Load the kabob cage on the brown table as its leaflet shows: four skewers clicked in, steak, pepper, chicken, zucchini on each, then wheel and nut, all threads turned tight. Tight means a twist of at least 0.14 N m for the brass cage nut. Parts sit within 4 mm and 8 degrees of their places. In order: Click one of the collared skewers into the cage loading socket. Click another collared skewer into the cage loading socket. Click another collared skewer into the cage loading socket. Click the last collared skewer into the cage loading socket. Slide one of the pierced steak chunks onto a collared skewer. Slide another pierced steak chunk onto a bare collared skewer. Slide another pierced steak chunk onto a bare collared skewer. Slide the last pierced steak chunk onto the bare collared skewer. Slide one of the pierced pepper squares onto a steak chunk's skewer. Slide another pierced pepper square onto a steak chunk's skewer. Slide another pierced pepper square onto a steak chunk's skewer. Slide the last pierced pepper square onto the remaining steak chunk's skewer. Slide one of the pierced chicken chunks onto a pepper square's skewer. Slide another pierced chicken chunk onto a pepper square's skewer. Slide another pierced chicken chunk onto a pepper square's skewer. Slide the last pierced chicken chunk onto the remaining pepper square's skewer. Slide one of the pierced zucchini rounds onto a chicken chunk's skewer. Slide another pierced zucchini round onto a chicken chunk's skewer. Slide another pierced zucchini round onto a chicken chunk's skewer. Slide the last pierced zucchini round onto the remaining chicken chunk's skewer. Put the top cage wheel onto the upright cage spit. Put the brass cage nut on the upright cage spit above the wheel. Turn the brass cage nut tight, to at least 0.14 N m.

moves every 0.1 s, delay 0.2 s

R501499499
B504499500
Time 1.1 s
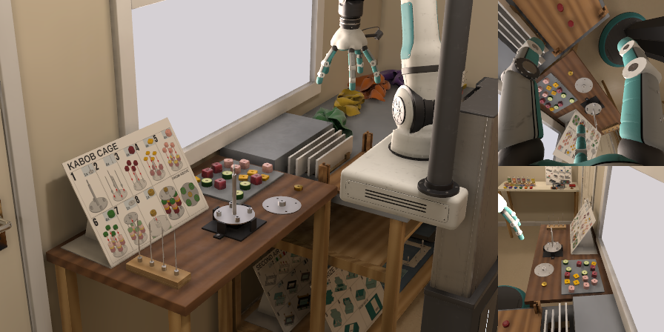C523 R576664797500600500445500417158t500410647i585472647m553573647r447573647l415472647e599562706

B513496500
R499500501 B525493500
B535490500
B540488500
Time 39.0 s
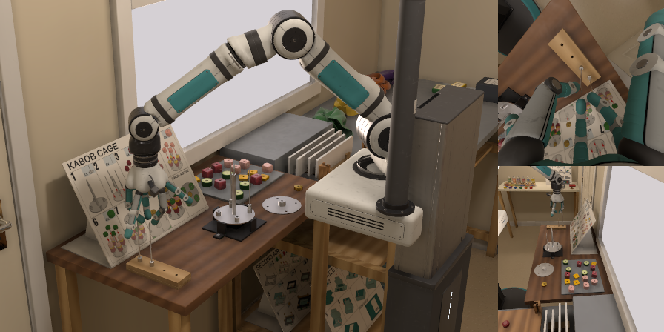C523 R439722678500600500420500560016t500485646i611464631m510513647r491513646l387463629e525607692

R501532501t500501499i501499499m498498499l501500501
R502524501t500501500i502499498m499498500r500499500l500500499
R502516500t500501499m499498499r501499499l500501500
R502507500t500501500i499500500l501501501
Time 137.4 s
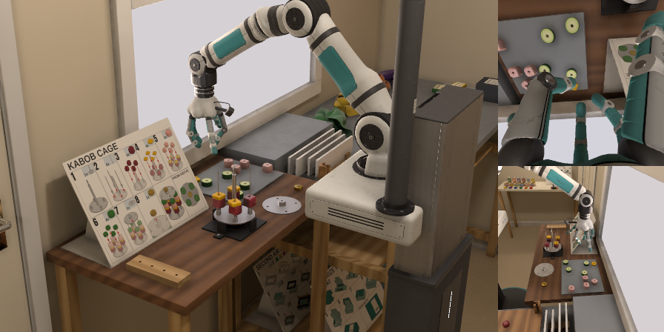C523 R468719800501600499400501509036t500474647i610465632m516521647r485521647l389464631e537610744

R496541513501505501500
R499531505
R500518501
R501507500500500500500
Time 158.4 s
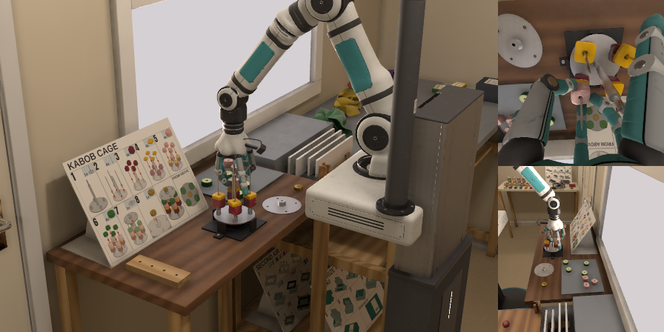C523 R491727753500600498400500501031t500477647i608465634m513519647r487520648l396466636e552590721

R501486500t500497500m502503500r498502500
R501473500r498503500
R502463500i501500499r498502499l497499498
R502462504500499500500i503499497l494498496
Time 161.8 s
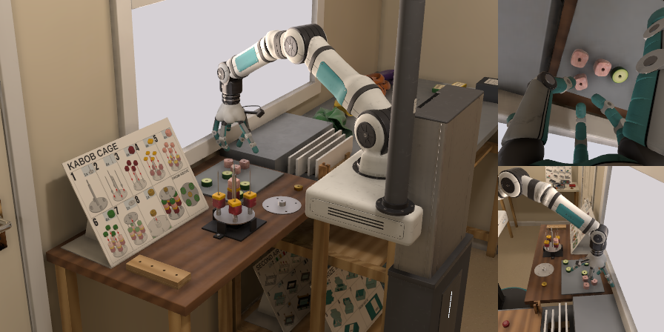C523 R488736843500600500409500459038t500474647i613463629m515522647r484522647l389464631e542631767

R495520500500502500500t500497500m503503500r498502500
R494526500500502500500
R496524501501502500500r499502500
R499520500
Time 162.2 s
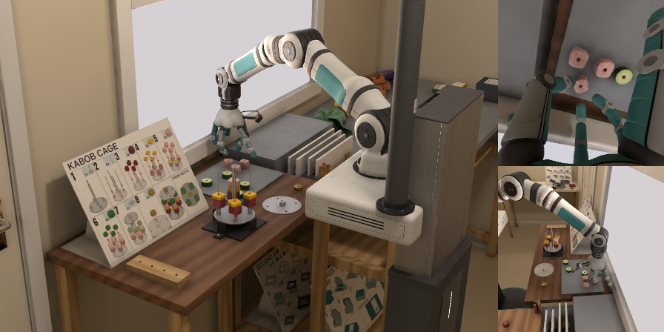C523 R486744843500600500408500461042t500471647i613463629m517524647r483523647l389464631e540636768

R500515499
R501508499
R501502499
hold
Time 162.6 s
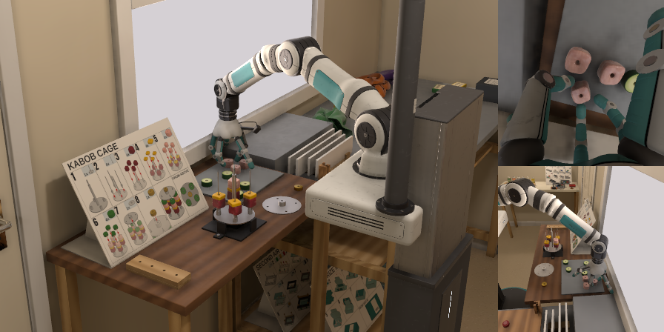C523 R486751843500600500408500462044t500471647i613463629m518525647r483524647l389464631e538641770

hold
Rt500503500m499498500r501498500l498499498
Rt500506500m497496500r503495500
Rt500506500m497496500
Rt500506500m497496500r503495500
Rt500506500m497496500r503495500
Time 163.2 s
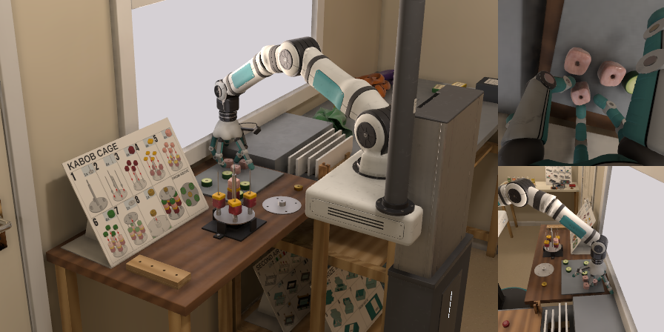C523 R486751843500600500408500462037t500475647i613463629m516522647r484522647l388463630e538640770

Rt500506500m497496500r504495500
Rt500502499m499499499r501499499
Rt500504497i498501502m498497498r502497498l501501501
R501497499i495502504l503501502
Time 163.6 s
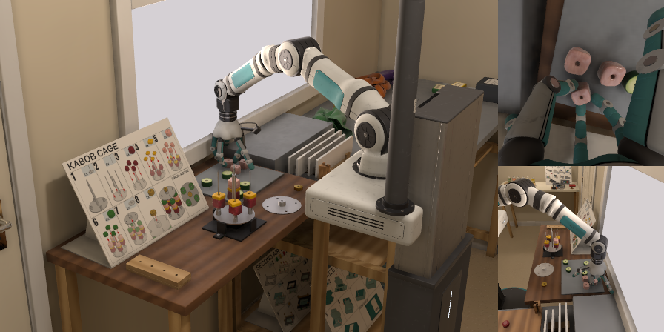C523 R486751843500600500408500462029t500479648i613463629m514519647r486518648l387463629e539640770

R500484500i495502505l503501503
R500470498i495501504m498498499l502500501
R501460489500498500500t500503499i495501504
R500457478499496500500i497501502
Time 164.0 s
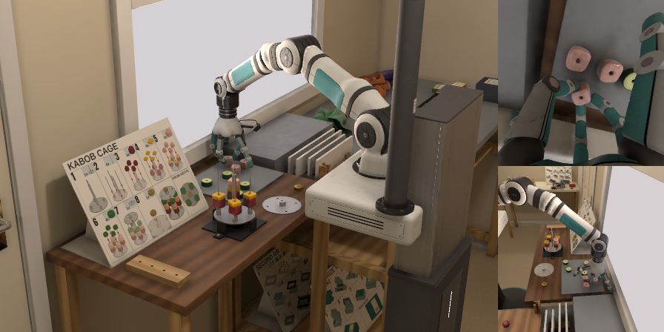C523 R486745843500600500408500462029t500480647i608465633m514519647r486518647l392465634e539636768

R498460466499493500500i498501502l503501503
R498466457500491500500
R498471452500491500500
R498475450499490500500i500500499l499500499
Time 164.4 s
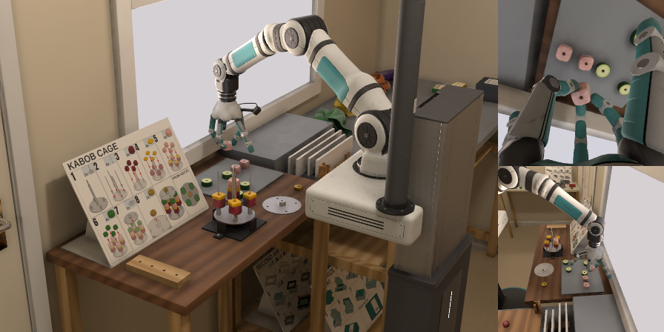C523 R485728829500600500412500453029t500479647i605466636m514519647r486518647l394465635e542618758

R498479449499489499500
R498481448499489499500
R497482447499490500500i500500501r503497498
R498483447499490500500
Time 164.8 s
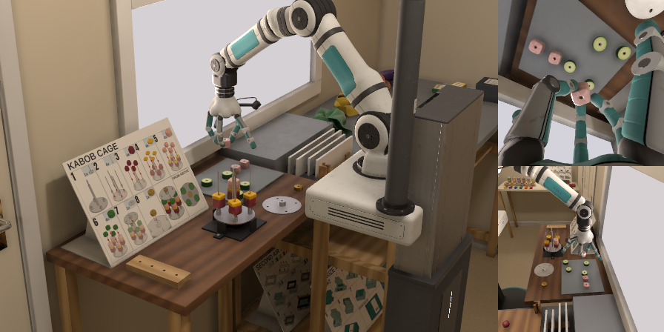C523 R484718807500600500420500440029t500479647i604466636m514519647r486518647l396466637e545604744

R498484447500489500500
R498485447500489500500i502499499
R498486446499489500500
R498487446499489500500
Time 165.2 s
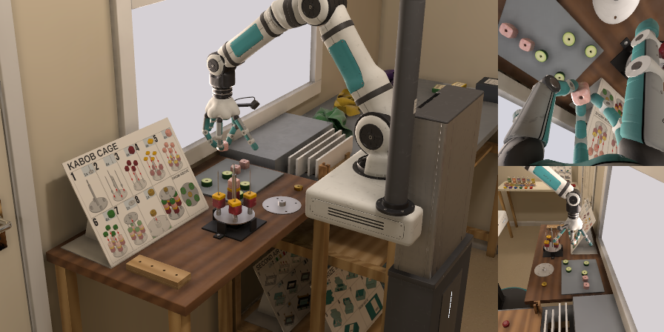C523 R482712784500600501431501428029t500479647i605466636m514519647r487518647l396466637e550594730

R498487447499489500500
R498488447499489500500
R498489447499489500500
R498489450499490500500
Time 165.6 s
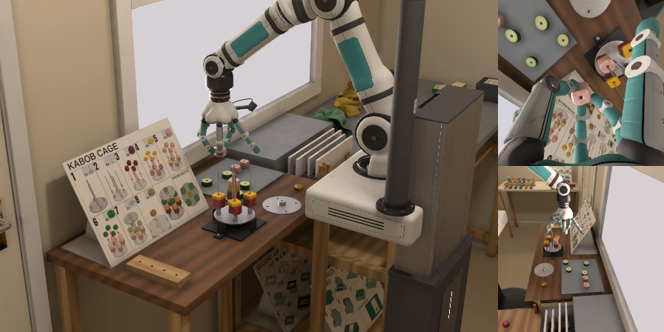C523 R481706760500600501444500417029t500479647i605466636m514519647r487518647l396466637e556588718

R499491461499492500500
R500494474499494500500
R500497487
R501499496
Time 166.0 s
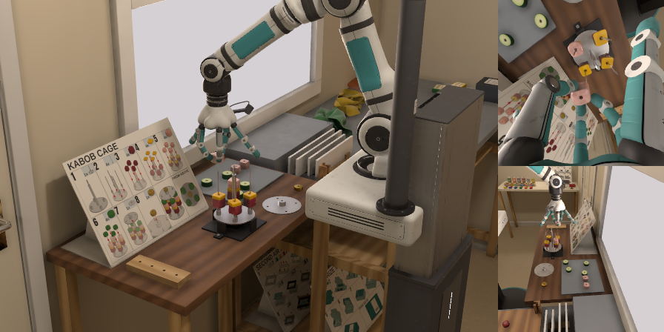C523 R480703742500600501455500411029t500479647i605466636m514519647r487518647l396466637e561585712

hold
hold
hold
hold
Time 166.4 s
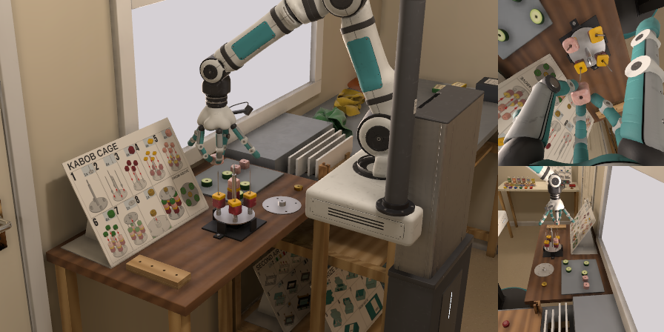C523 R480703741500600500456500410029t500479647i605466636m514519647r487518647l396466637e561585711

R502499501
hold
hold
R502499501
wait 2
R502505501500499500500
R502512501500498500500
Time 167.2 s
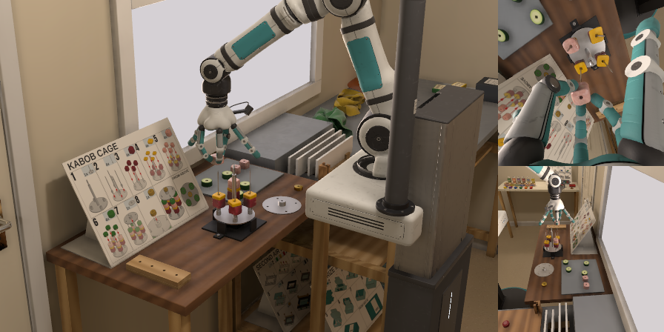C523 R480703741500600500456500410029t500479647i605466636m514519647r487518647l396466637e561585711

R502514501500498500500m499497499r502497499
R502513501
R501515501
R502519500
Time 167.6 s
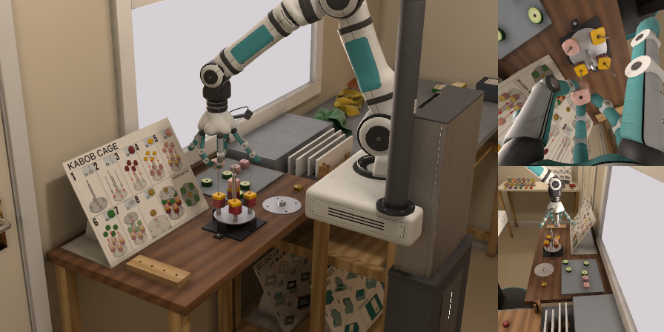C523 R480708741500600500458500409029t500479647i605466636m514519647r487518647l396466637e558586713

R502528500
R502534500
R502531500
R501522501
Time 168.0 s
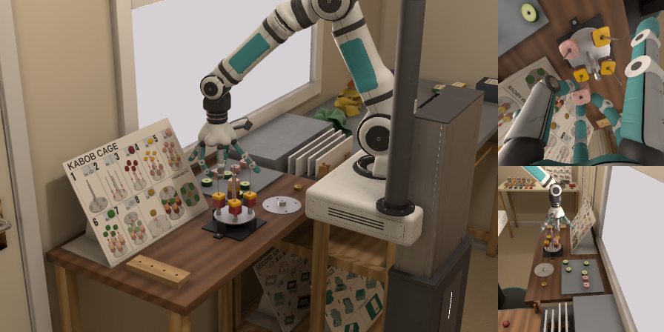C523 R480719742500600500458500409029t500479647i605466636m514519647r487518647l396466637e551590715

R502511501
hold
hold
hold
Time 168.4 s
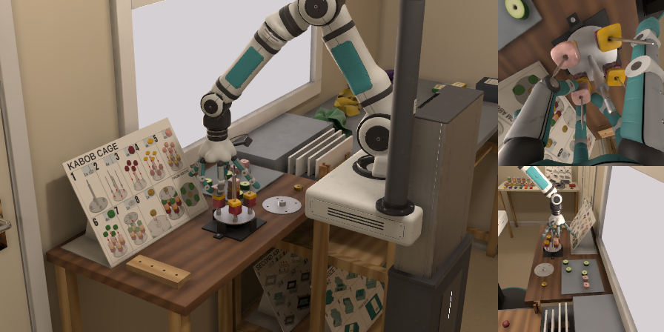C523 R481728742500600500458500409029t500479647i605466636m514519647r487518647l396466637e547592717

R501499500500500499500t500503499m498499499r501498499l497499498
R501499500500500498500t500501500i501500500m499500500r500499500l499500499
Rt500499500m501500500r500501500l501500500
Rm501500500r500501500l501500501
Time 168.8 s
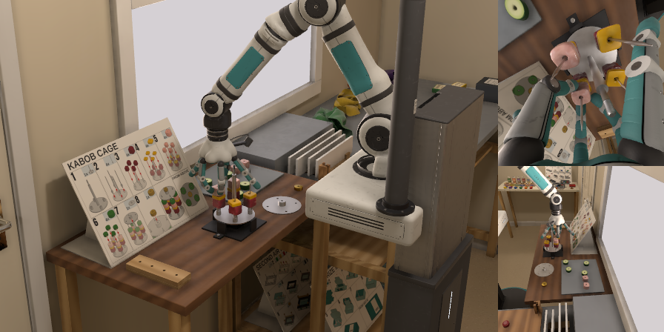C523 R481727742501600500458500409029t500479647i605466636m514519647r486518647l395466636e546592717

Rt500499500i500500501m501501500r500501500l503501502
R501497500t500499500i498500502r499501500
R501485500t500497500i499500501m502503500r498503500l501500501
R501472500t500496500i501500500l497499498
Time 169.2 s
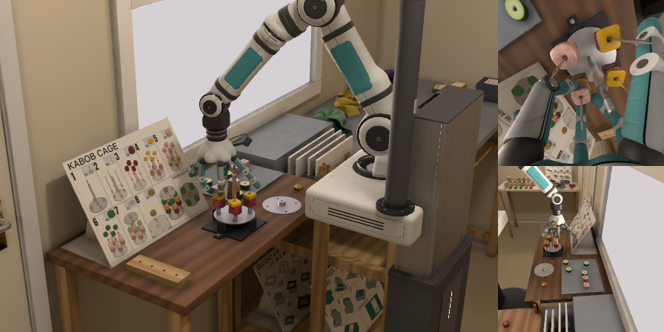C523 R481727742502600500458501409032t500478647i606466635m515520647r486519647l397466638e547592717

R502463501i505499496m501501500l494498495
R503461503500502500500t500498499i505499495m499500499r500500499l493498494
R509473514500508500500l493498494
R514488526500514500500i504499497l493498494
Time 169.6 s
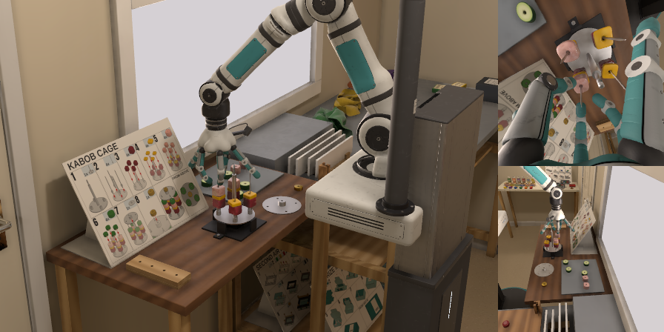C523 R481715742502600500457501410038t500474647i607465635m517522647r484522647l395466636e555587714

R516497532500517500500i502499498l496499497
R515499532500518500500i504498497l497499497
R515500532501518500500t500501500i504498496
R514501532501517500500i503499497
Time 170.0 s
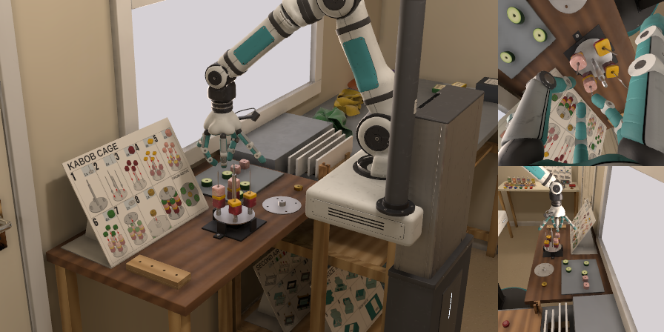C523 R486710753501600500439501421037t500473647i609465633m516521646r485521646l389464631e558587717

R513502533501517500500
R511502533500518500500i502499498
R510502532500518500500i503499497
R509503533501518500500
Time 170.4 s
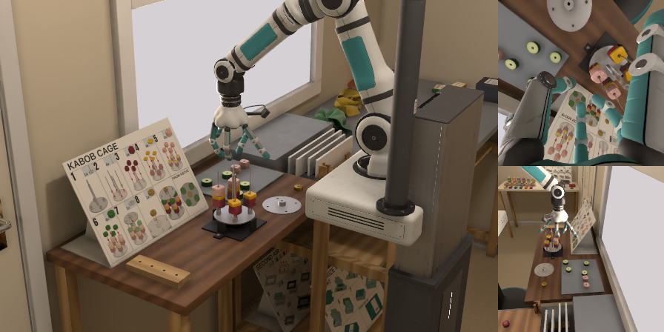C523 R491711767501600500420501440037t500474646i610464632m516521646r485521646l387463629e558588722

R509503533501518500500
R508504533501518500500
R506504533501517500500
R504505533501517500500
